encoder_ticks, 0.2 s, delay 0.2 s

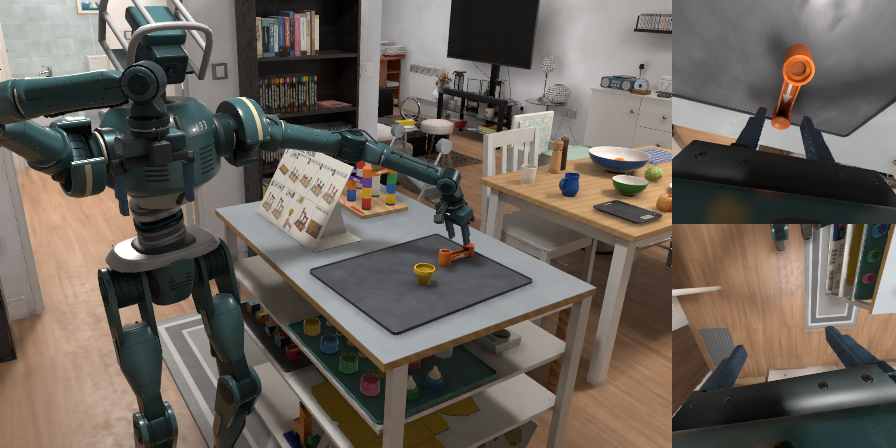R joints 130 39 -106 93 -59 98 -128, 443 -187 431, 0 0 -100, 0 100 0, 110. L joints 50 72 -63 42 72 -64 62, 372 765 84, 0 35 -94, -100 2 1, 48. Torso joints 473. Base. Camera 1387 -547 779, -72 58 -38, 63 78 1
3524,2494,841,3111,1373,3167,594,110,2619,2866,1329,2520,2867,1323,2758,48,473,0,0,2048

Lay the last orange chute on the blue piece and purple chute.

3524,2494,841,3111,1373,3167,594,110,2582,2795,1336,2415,2879,1387,2723,48,474,0,0,2048
